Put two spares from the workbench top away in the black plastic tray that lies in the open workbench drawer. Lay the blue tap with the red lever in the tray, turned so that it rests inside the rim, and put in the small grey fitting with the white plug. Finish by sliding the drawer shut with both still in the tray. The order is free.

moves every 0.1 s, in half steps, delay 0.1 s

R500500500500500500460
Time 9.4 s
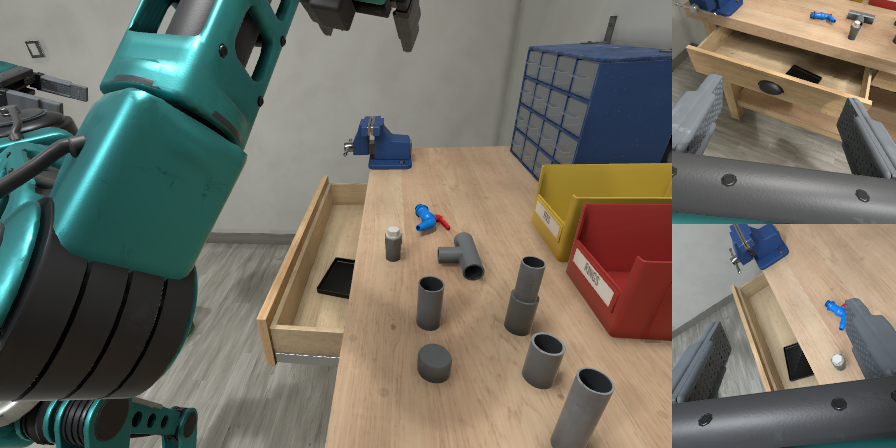C529 R510502372528549582588521458094e466528284 L377523421591537517514512402094e285561423

R506518512493496500460
R515544529481490496460
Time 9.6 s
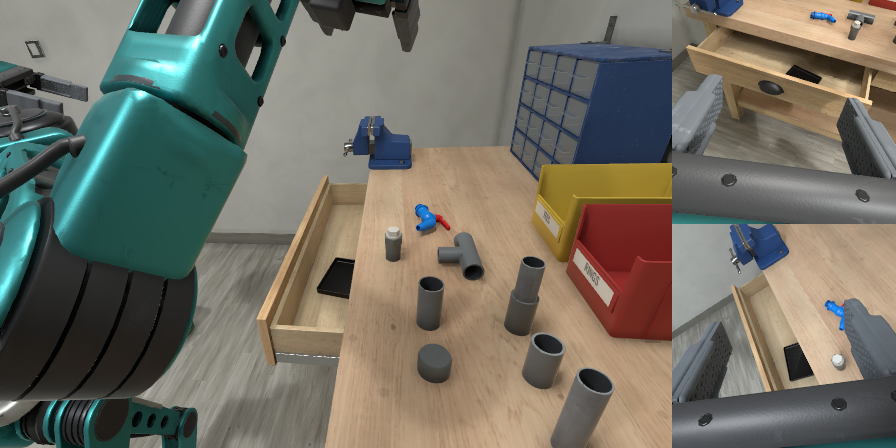C529 R510503372527550582588521458088e466528284 L377523421591537517514512402094e285561423

R525562544475488494465
R527568548472486494500
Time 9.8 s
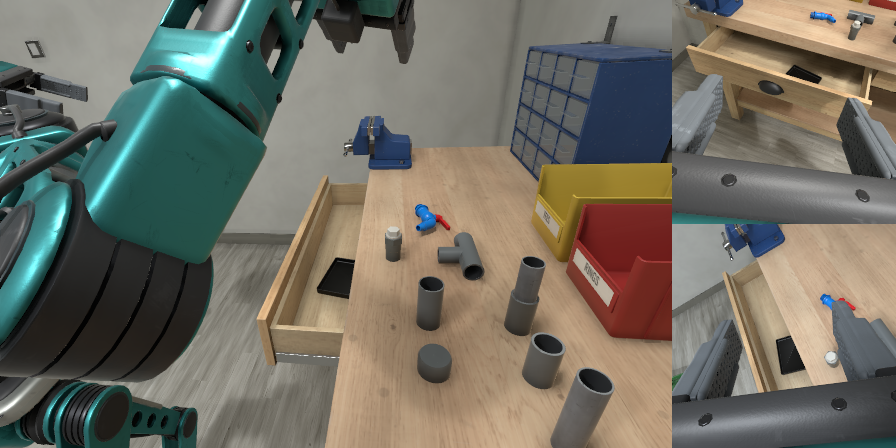C529 R512509376525556579590516460070e468527285 L377523421591537517514512402094e285561423

R528570546469484494500
R528572546470484493500
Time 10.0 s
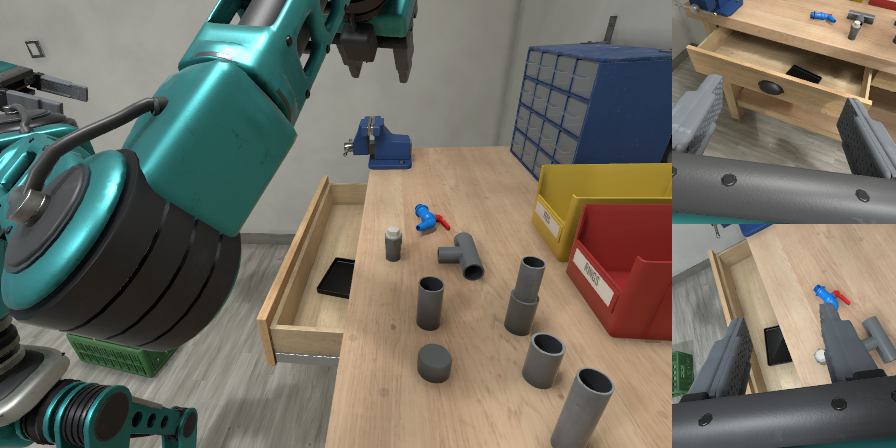C529 R515516382522564574593509464052e471525289 L377523421591537517514512402094e285561423

R527572548470486493500
R528570546470486493500
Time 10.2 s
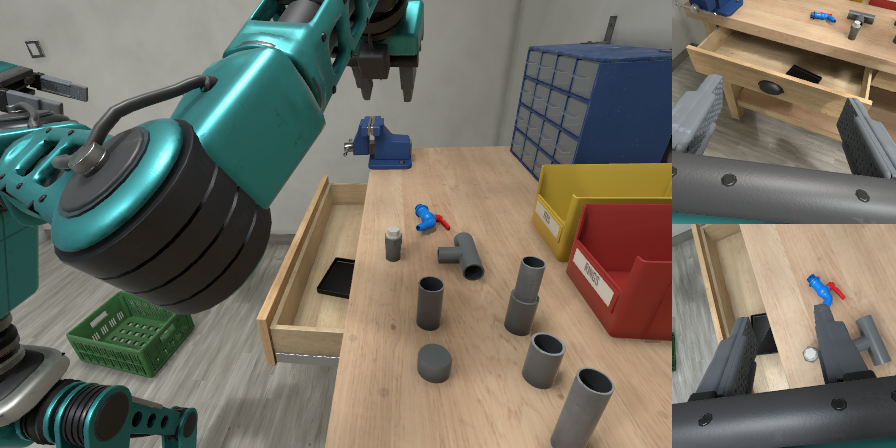C529 R518524387519572567595503469048e475522293 L377523421591537517514512402094e285561423

R528570546470486493500e539494557
R528568546470486493500
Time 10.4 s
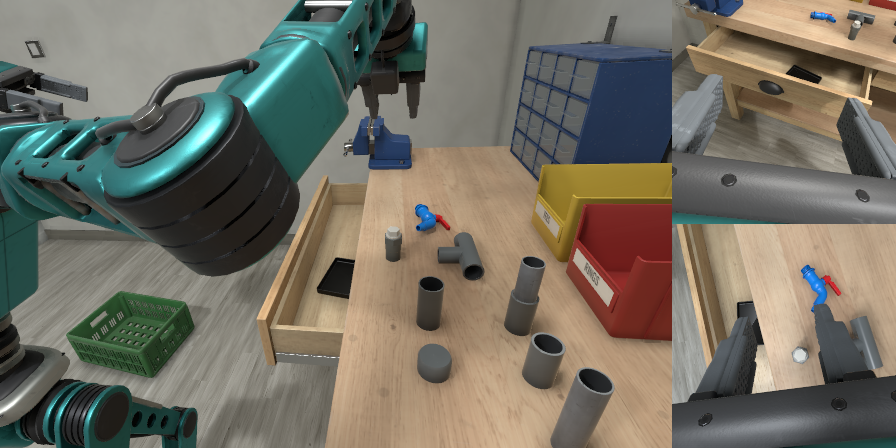C529 R521532392518579559597497475048e479520298 L377523421591537517514512402094e285561423

R529568545470486493500
R529568545470486493500
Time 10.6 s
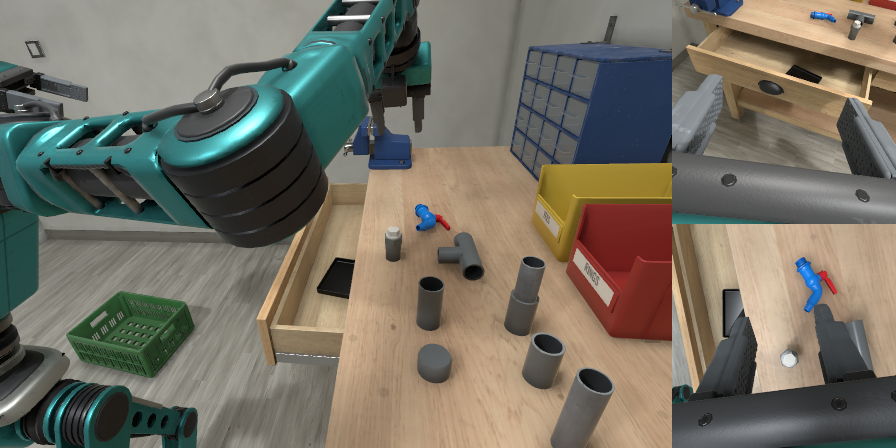C529 R524540397516585551598492481048e484520305 L378523421591537517514512402094e285561423

R528568546470484493500
R528568546470484493500
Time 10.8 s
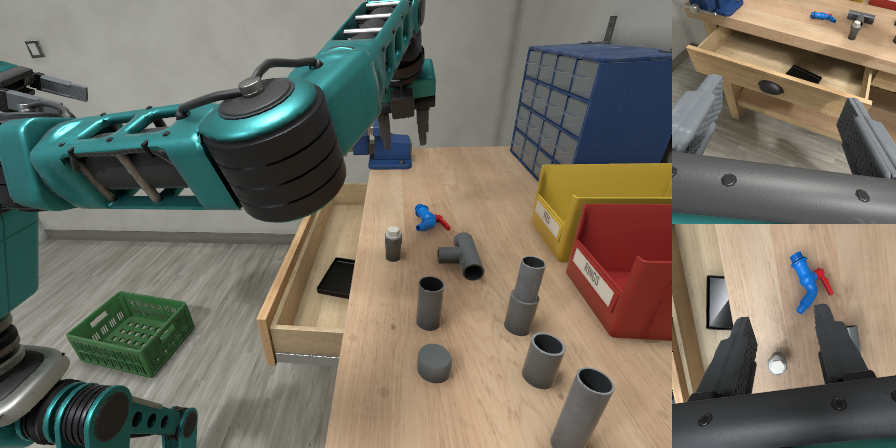C529 R528548402516589542599488488048e487520313 L377523421591537517514512402094e285561424

R531568546469486491500
R531566546469486491500
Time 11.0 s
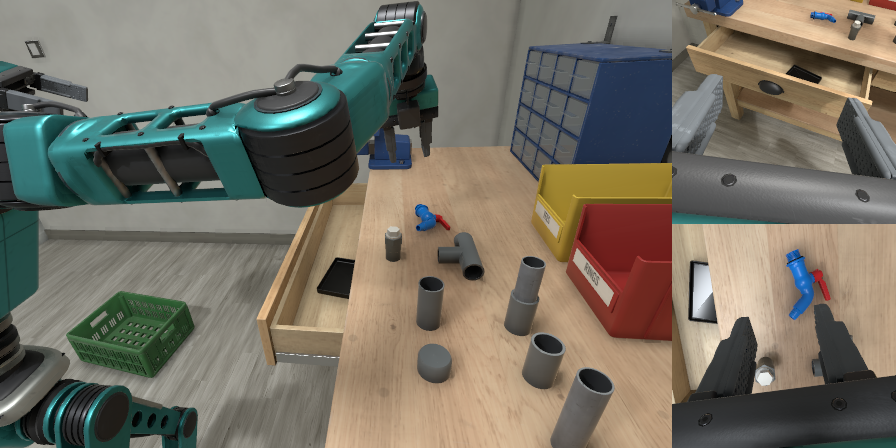C529 R531555407516593532599485496048e491521322 L377523421591537517514512402094e285561424

R529566545470486493500
R530566543470486493500
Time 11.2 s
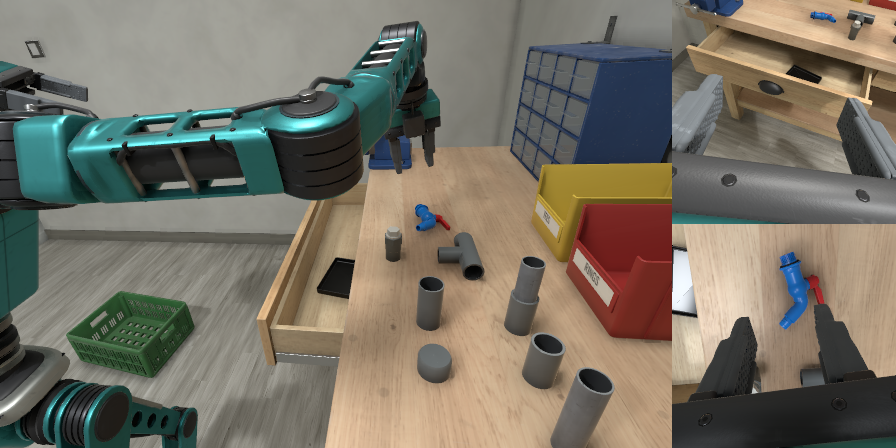C529 R534563412517596522598482503048e493525333 L377523421591537517514512402094e285561424

R527558540473486492500
R523548535478488493500
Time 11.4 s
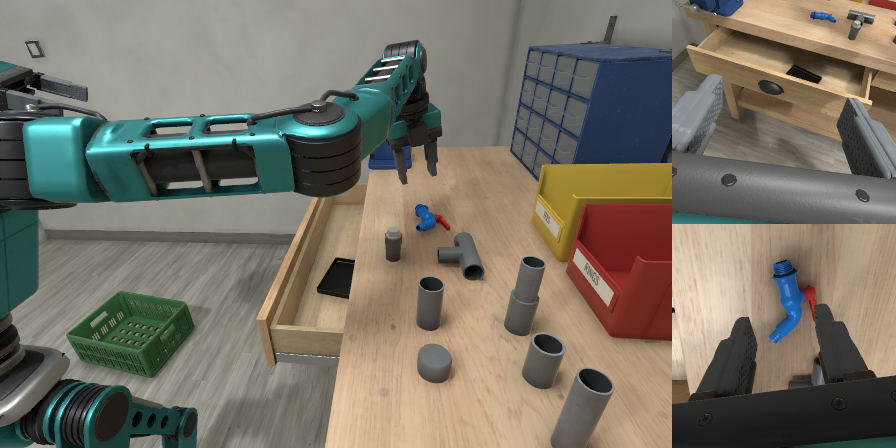C529 R537570417518598512597481511048e493529344 L378523421591537517514512402094e285561424

R518532523485492496500
R507512510494498498500
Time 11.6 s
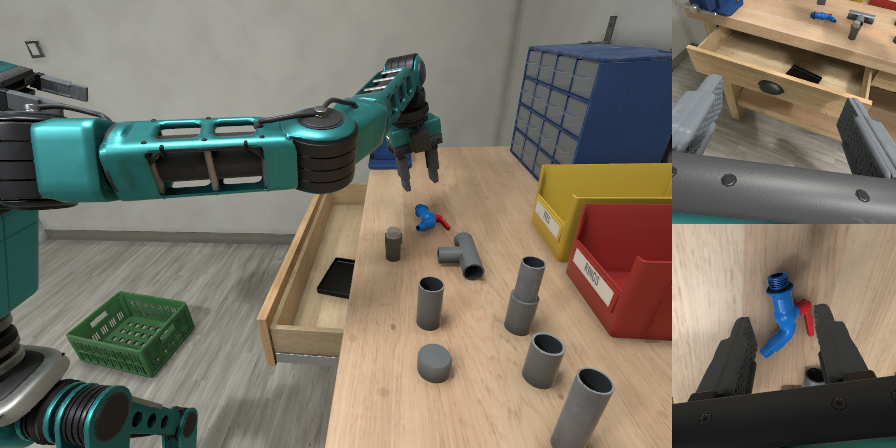C529 R539575420519598505597480517048e493532353 L378523421591537517514512402094e285561424

R502500501500500497500
hold
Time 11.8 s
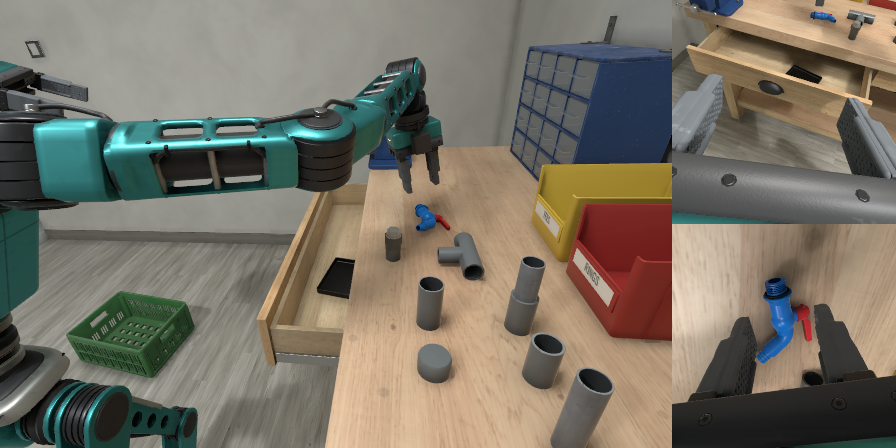C529 R540576421520598503596480517048e492533356 L378523421591537517514512402094e285561424

hold
R504516501
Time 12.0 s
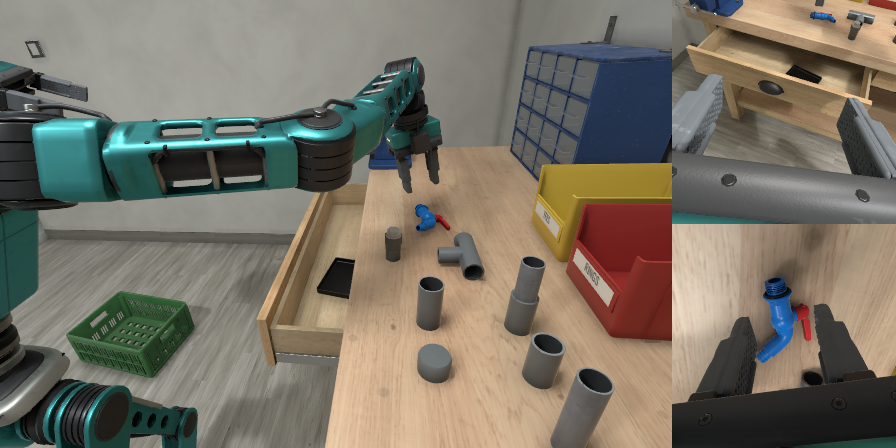C529 R540576421521598504596479517048e492533356 L377523421591537517514512402094e285561424

R507542500
R507560500
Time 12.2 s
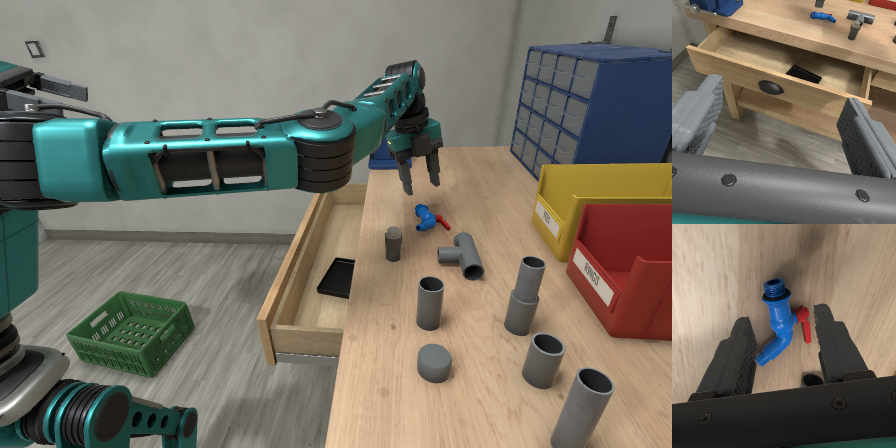C529 R541578421521598504596479517048e492533356 L377523421591537517514512402094e285561424

R506560499
R506550499
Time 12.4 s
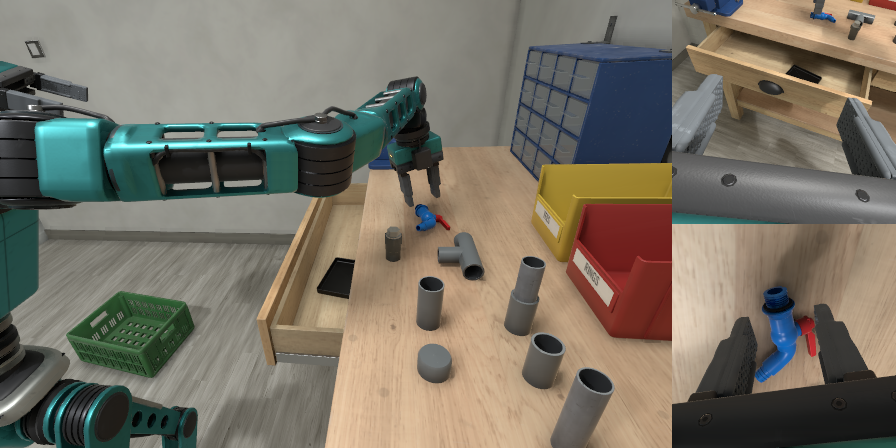C529 R541586421521598504596479517048e492535356 L378523421591537517514512402094e285561424

R504536501
R503522500
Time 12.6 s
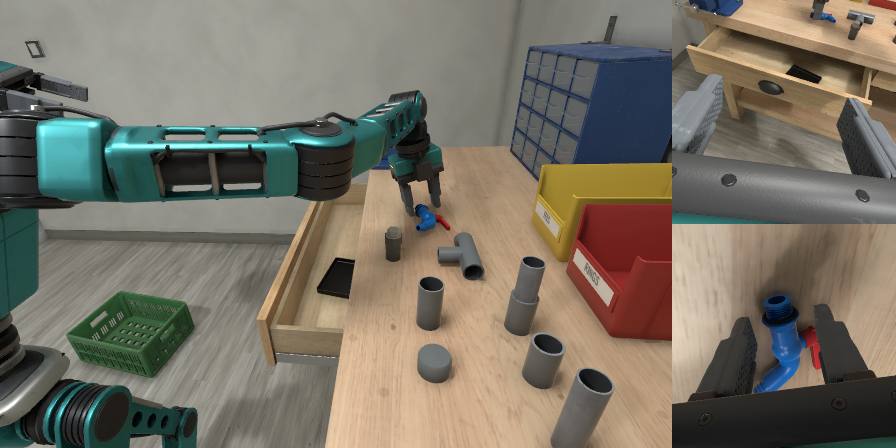C529 R542591421521598504596479517048e492537356 L377523421591537517514512402094e285561424

hold
hold
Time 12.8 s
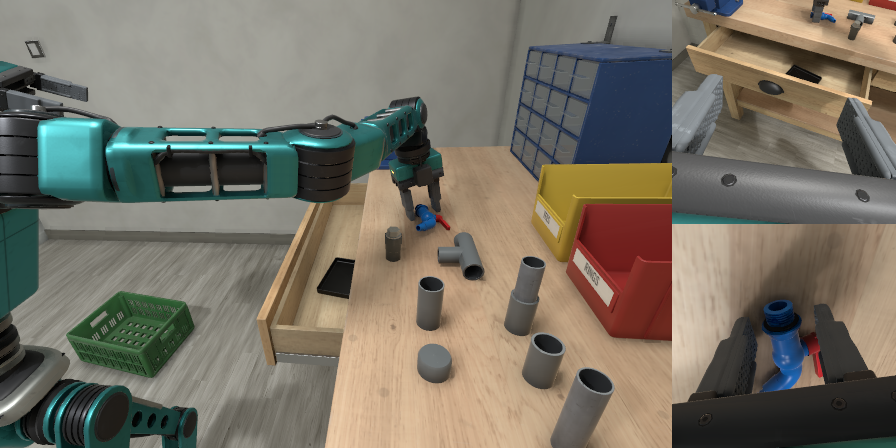C529 R542593421521598504596479517048e491537357 L378523421591537517514512402094e285561424

R500500500
R500500500500500500460
R500500500500500500460
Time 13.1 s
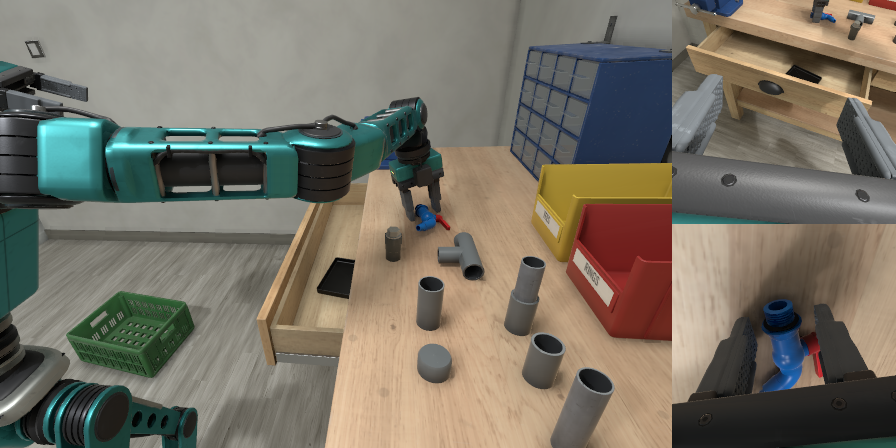C529 R542593421521598504596479517048e491537356 L377523421591537517514512402094e285561424

R500500500500500500460
R500500500500500500460
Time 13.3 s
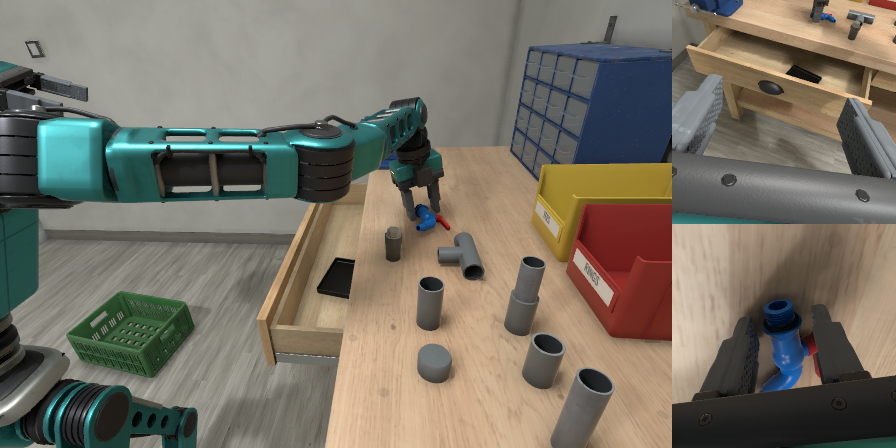C529 R542593421521598504596479517036e491537356 L377523421591537517514512402094e285561424

R500500500500500500464
hold
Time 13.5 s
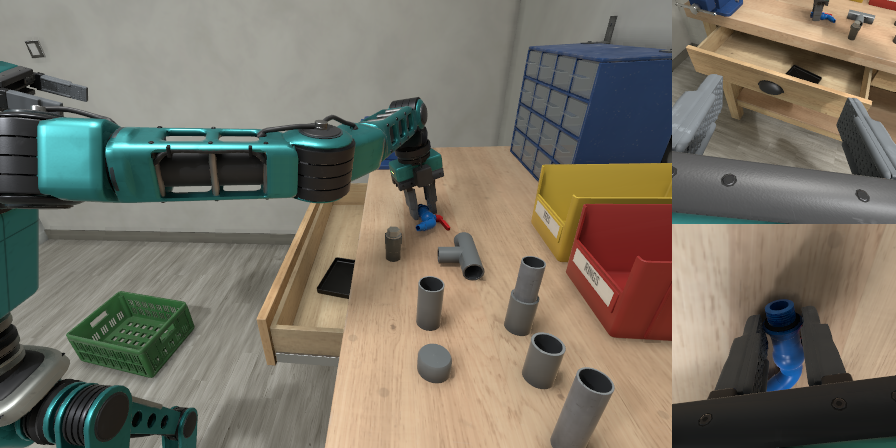C529 R542593421521598504596479517030e491537356 L377523421591537517514512402094e285561424

hold
R493476502500502500500
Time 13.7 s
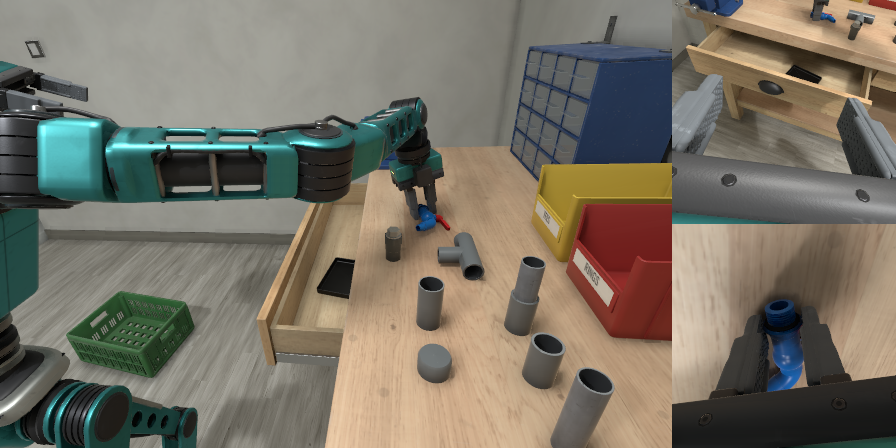C529 R542593421521598504596479517029e491537356 L377523421591537517514512402094e285561424

R485440504500504500500
R464422508500508500500
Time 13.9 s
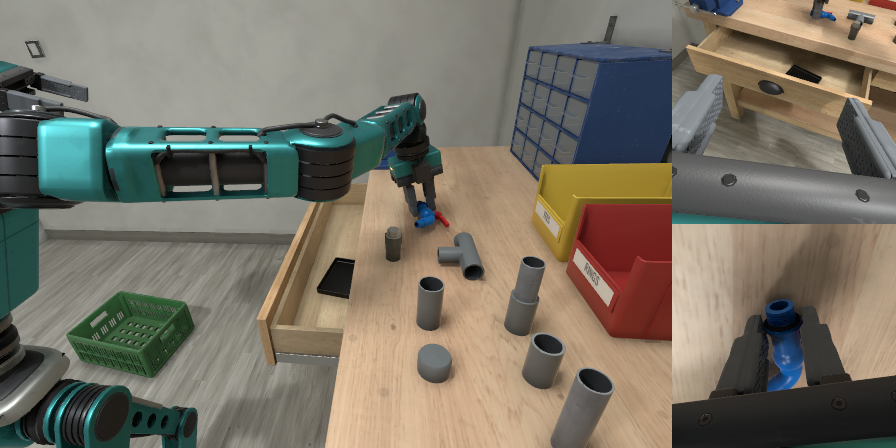C529 R541589421521598504596479516029e492537356 L378523421591537517514512402094e285561424

R438426513500512497500
R420438517500516497500e503484492
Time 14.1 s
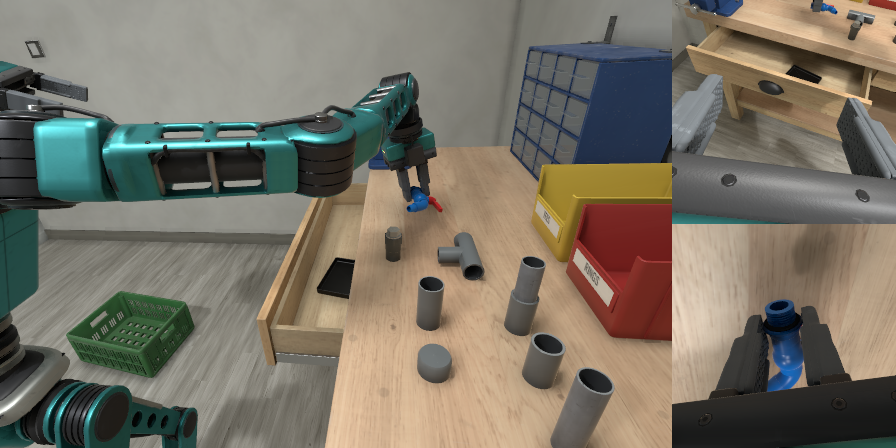C529 R536580422521598503597479513029e492535355 L378523421591537517514512402094e285561424

R410452520500518497500e502484501
R404478520498520499500e498496509
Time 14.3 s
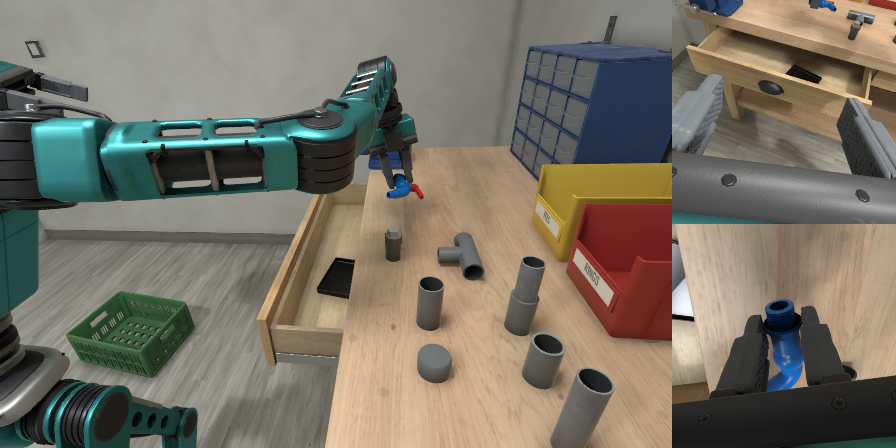C529 R527573424523597502597477507029e492533354 L378523421591537517514512402094e285561424

R402508521498520499500
R407540520498518499500
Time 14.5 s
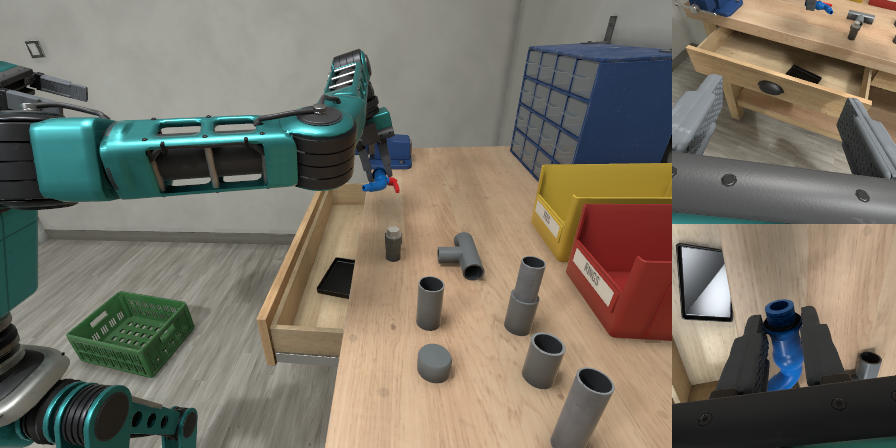C529 R514573427524597499597476498029e492533355 L377523421591537517514512402094e285561423

R417562517498518499500
R428578516500516500500
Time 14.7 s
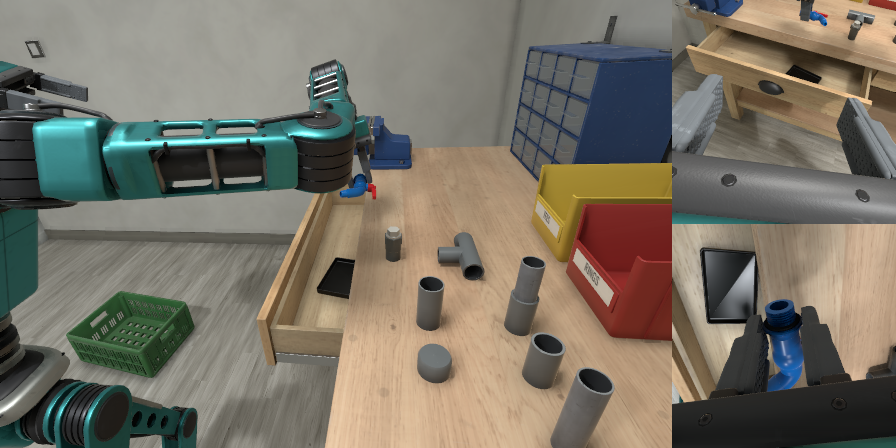C529 R506577428525597498597475493029e492534356 L377523421591537517514512402094e285561423

R440586513501512498500
R456594509501508498500
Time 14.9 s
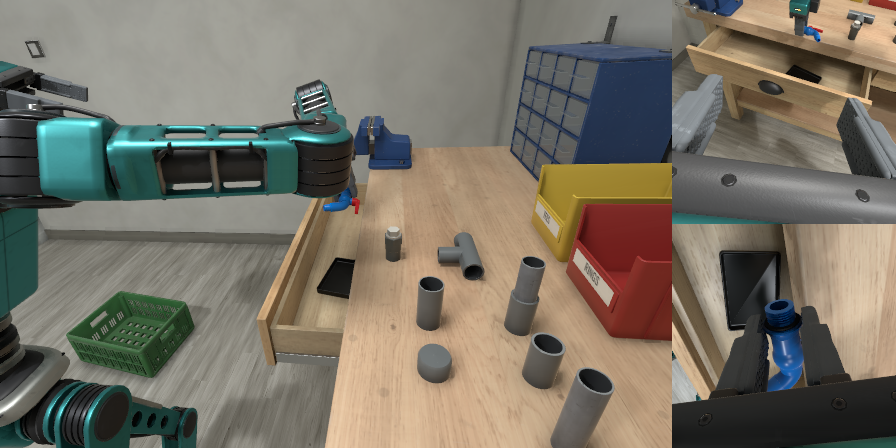C529 R499586430525597496596474487029e491537358 L377523421591537517514512402094e285561423

R472600507500504500500
R488592503500502500500
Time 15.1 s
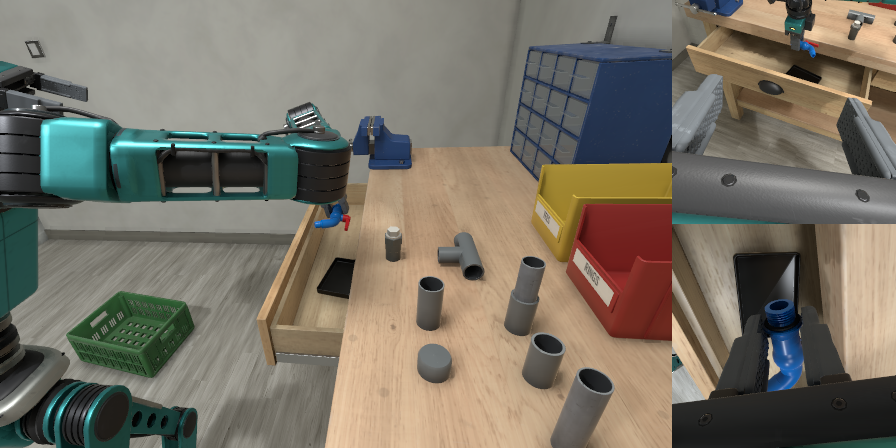C529 R495597431526596496595474485029e490540360 L377523421591537517514512402094e285561423

R494578501
R498550499
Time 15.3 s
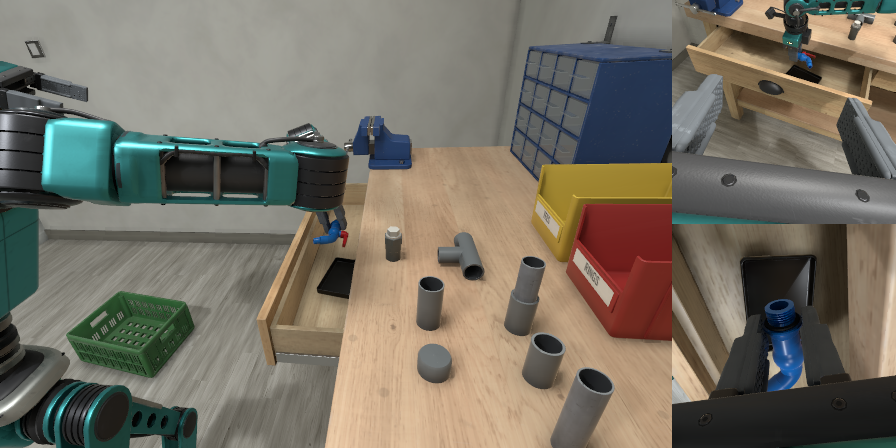C529 R494607431526596495595474484029e489543361 L378523421591537517514512402094e285561423

R500520500
hold
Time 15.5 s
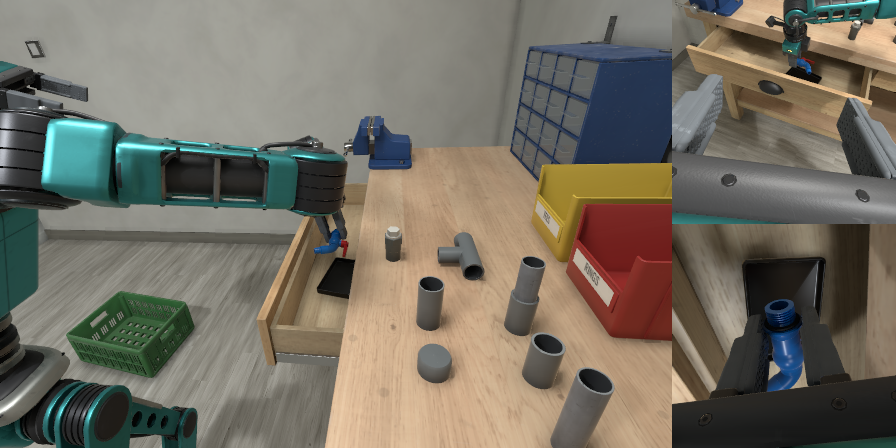C529 R494611431526596495595474484029e489545362 L378523421591537517514512402094e285561423

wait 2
R501504498
R510532497503500502500
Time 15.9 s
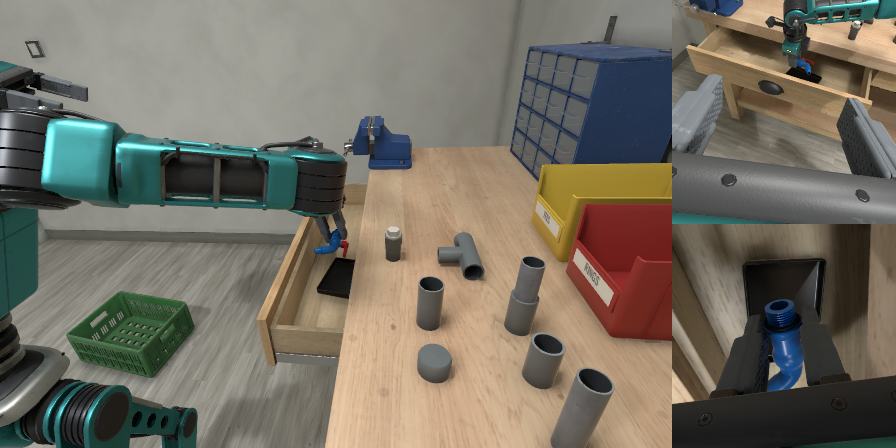C529 R494611431526596496595474484029e489545362 L378523421591537517514512402094e285561423

R518564496505498506500
R519574494507498508500
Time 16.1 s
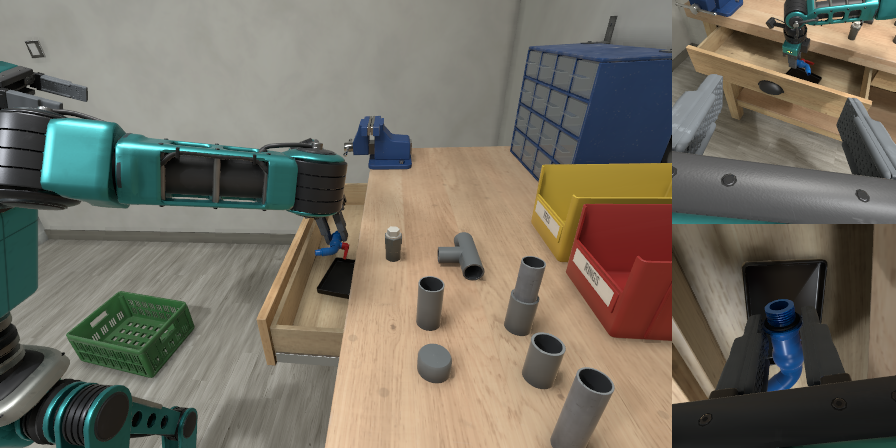C529 R495614431525597497595474484029e489546361 L377523421591537517514512402094e285561423

R515568496506498505500
R511552498
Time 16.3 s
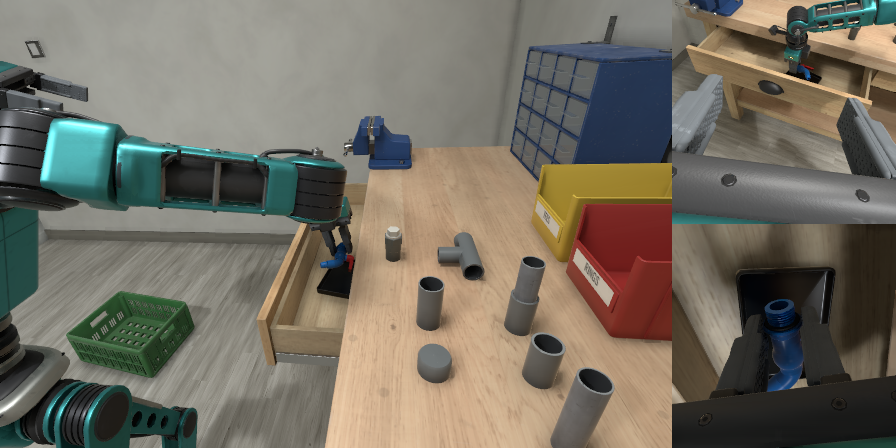C529 R497623430522597499596478484029e488548360 L378523421591537517514512402094e285561423

R506536499
R503518500
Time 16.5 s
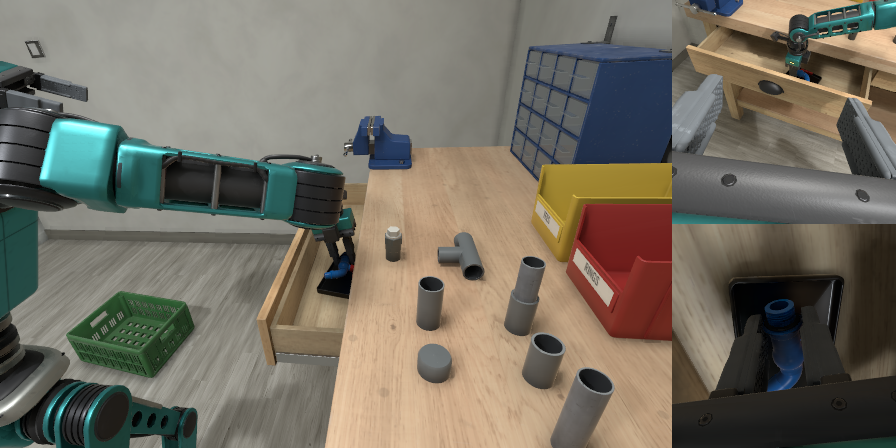C529 R498629430522598500596479484029e487550361 L377523421591537517514512402094e285561423

hold
hold
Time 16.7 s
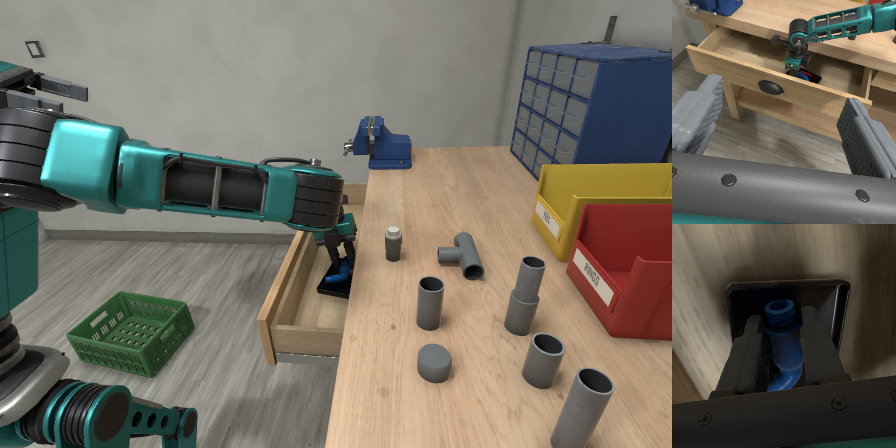C529 R498631430522598500596479484029e487551361 L378523421591537517514512402094e285561423

hold
R500500500500500500515
R500500500500500500514
hold
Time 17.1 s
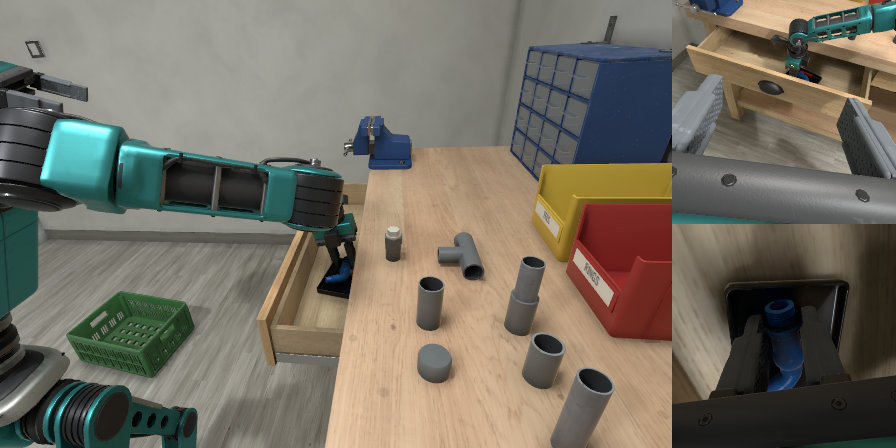C529 R499631430522598500596479484029e487551361 L378523421591537517514512402094e285561423

hold
hold
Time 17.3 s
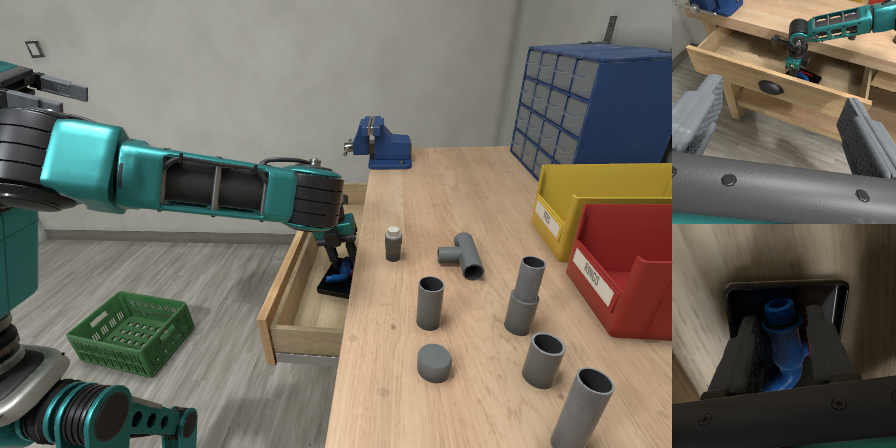C529 R499631430522598500596479484042e487551361 L378523421591537517514512402094e285561423

hold
R494480501
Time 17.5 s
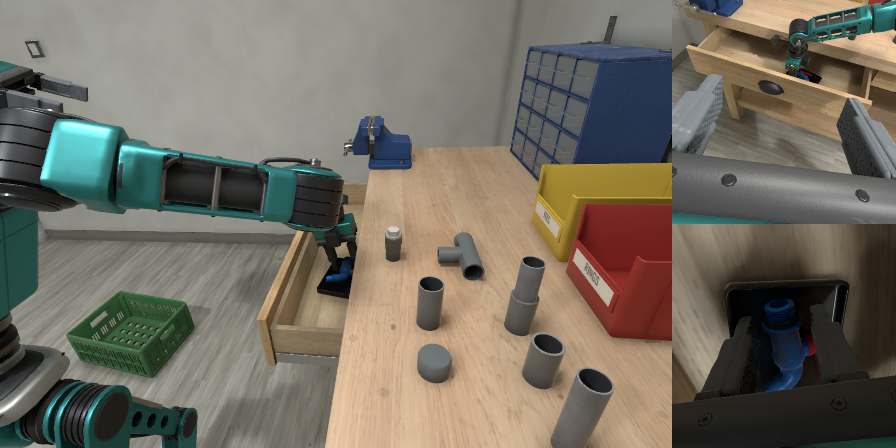C529 R499631430522598500596479484043e487551361 L377523421591537517514512402094e285561423

R483446502
R476420505
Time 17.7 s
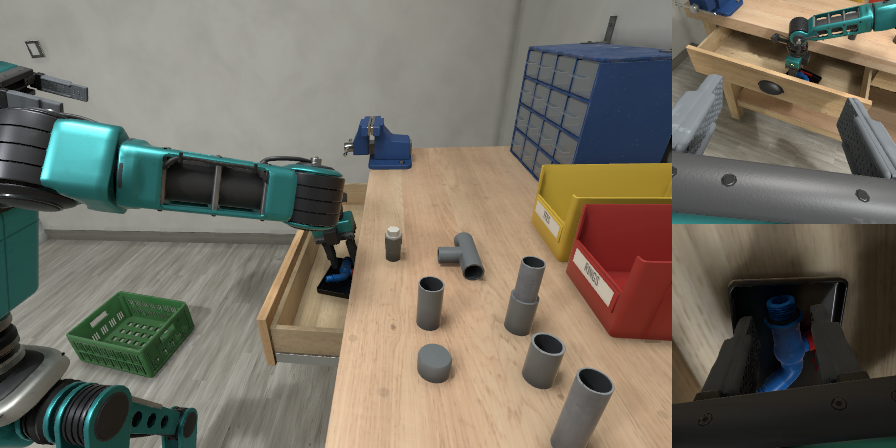C529 R498628430522598500596479484043e487551361 L378523421591537517514512402094e285561423

R469410504500502500500
R472404504503506500500
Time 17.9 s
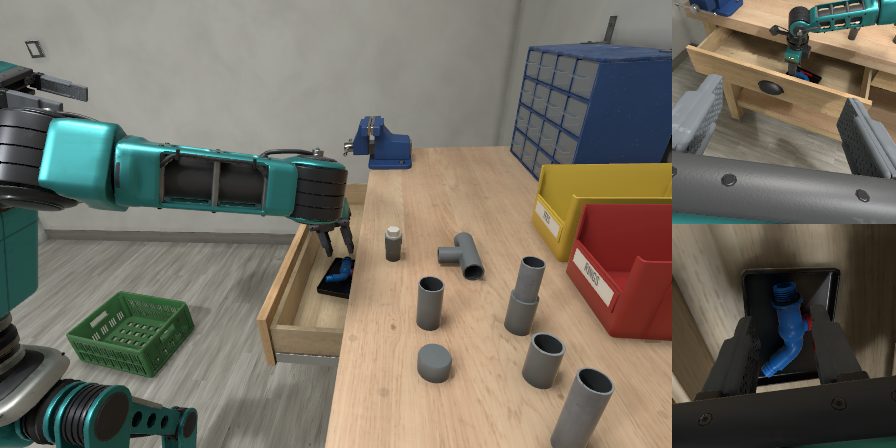C529 R495618431522598501596479484043e489548359 L377523421591537517514512402094e285561423

R482402504506508499500
R495402496510514497500
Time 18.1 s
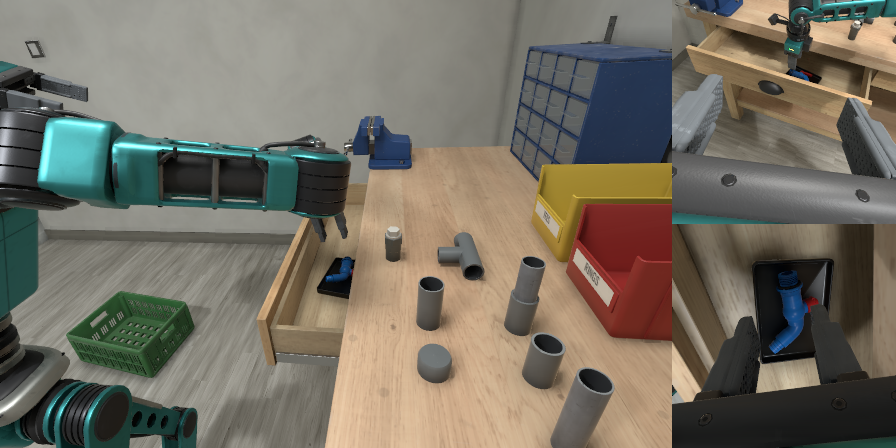C529 R492607431522597502596478481043e490544358 L378523421591537517514512402094e285561423

R506406485511522496500
R517420470514526495500
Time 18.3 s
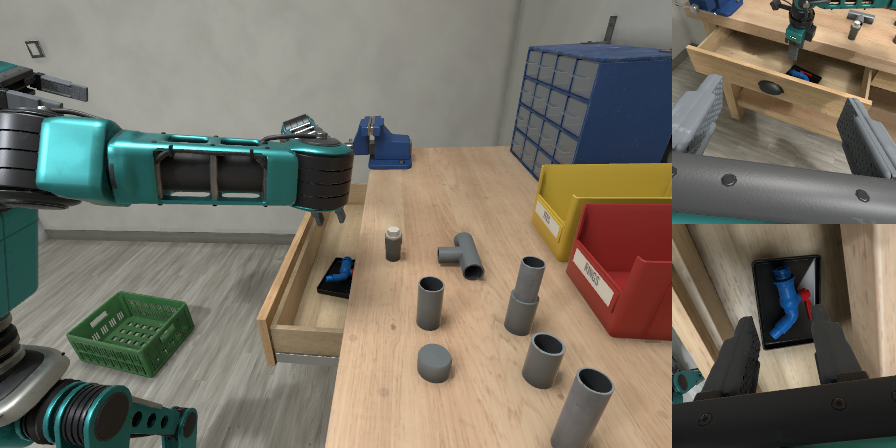C529 R492596430524597505594478474043e491541356 L378523421591537517514512402094e285561423

R523442457516528495500
R528460446519528494500
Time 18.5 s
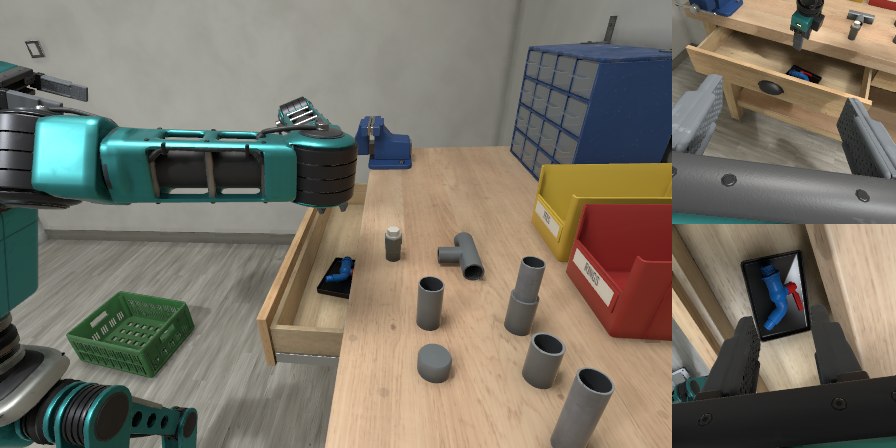C529 R494588426526596508590478464043e492537352 L377523421591537517514512402094e285561423

R529470442519528494500
R530474440519530494500
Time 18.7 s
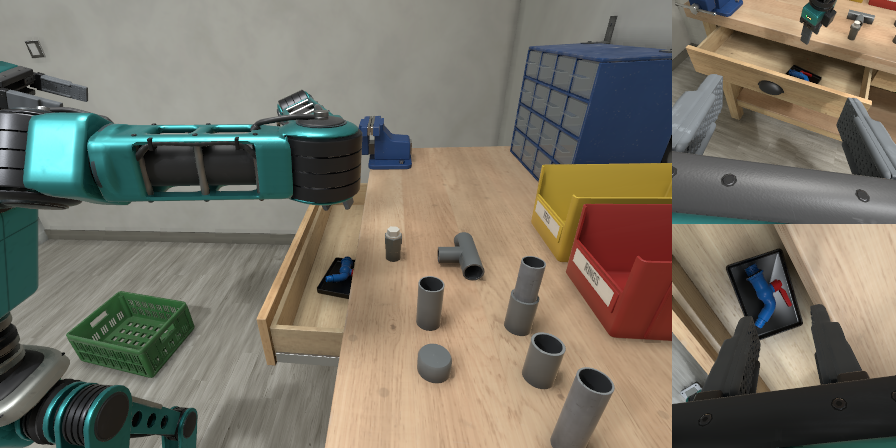C529 R497584420530595512585479452043e493532343 L378523421591537517514512402094e285561423

R530474440518530493500
R529474439518528493500e486454429
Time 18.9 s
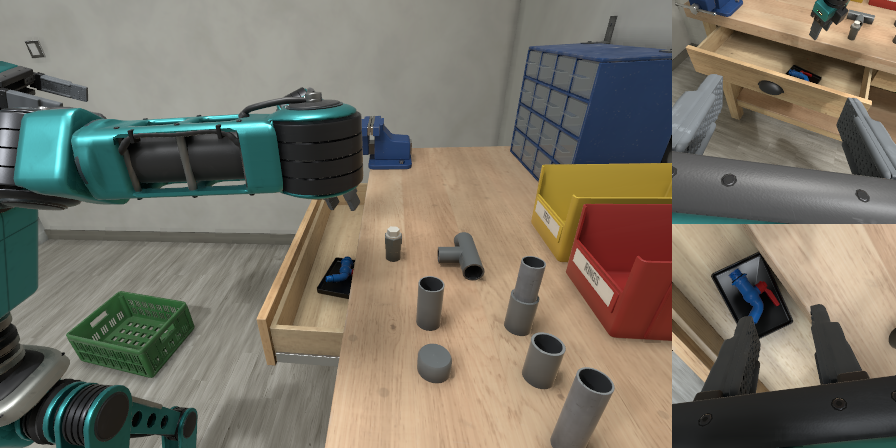C529 R500581414534593515579481441043e493526335 L377523421591537517514512402094e285561423

R529474439519528494500e480458427
R531474439519530494500
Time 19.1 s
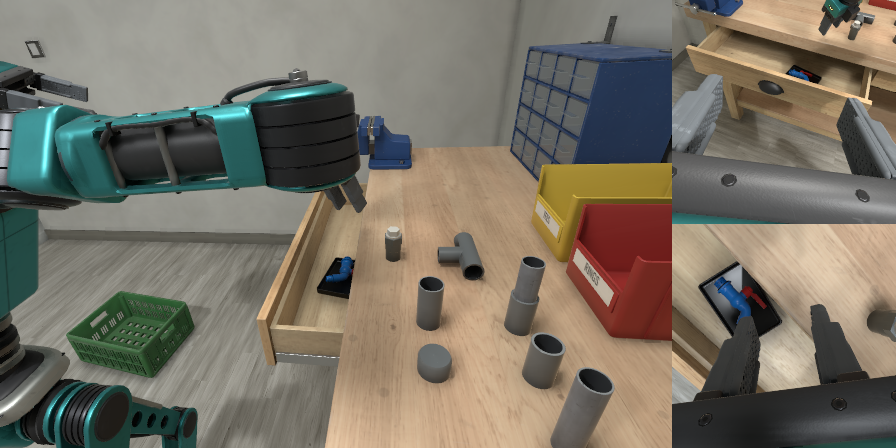C529 R503578407538591518571484432043e492521326 L377523421591537517514512402094e285562423

R531474439518530493500
R530472440518528493500
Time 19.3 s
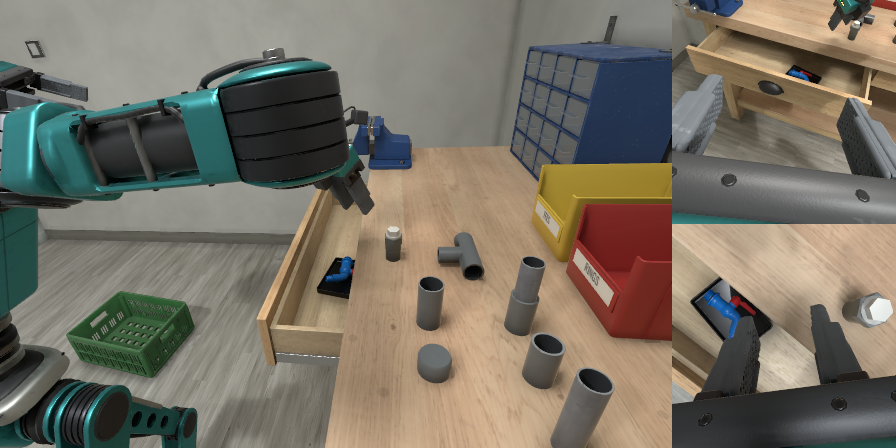C529 R507576400542588520562488423043e489516318 L378523421591537517514512402094e285561423

R531472439519528494500
R530474440518528496500
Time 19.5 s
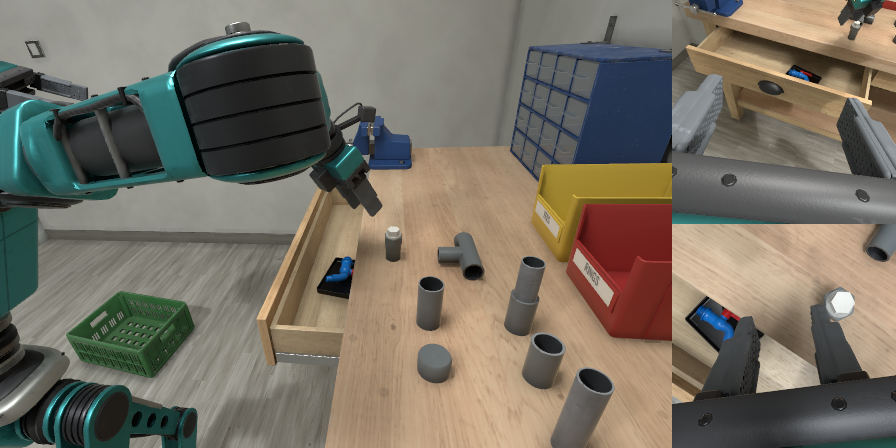C529 R510572393547586521554492416043e485512311 L378523421591537517514512402094e285561423

R528476443516526495500
R520482460511520496500
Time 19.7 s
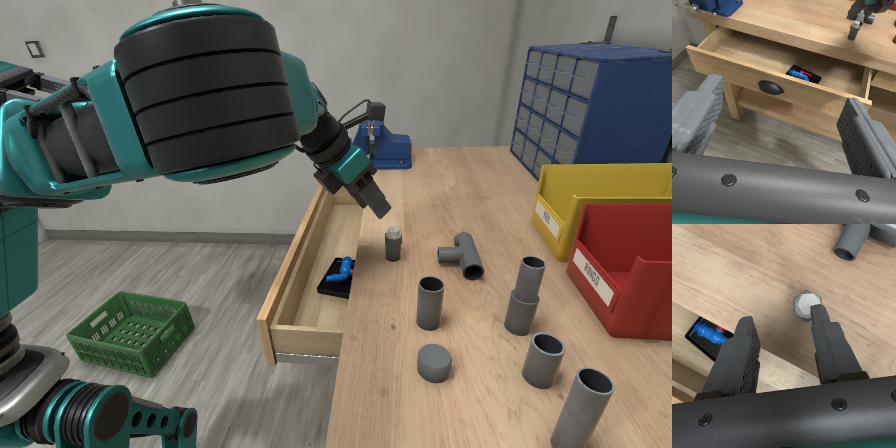C529 R513570387550584522544497410043e481509304 L378523421591537517514512402094e284561423

R509492482
R502500497500502500500
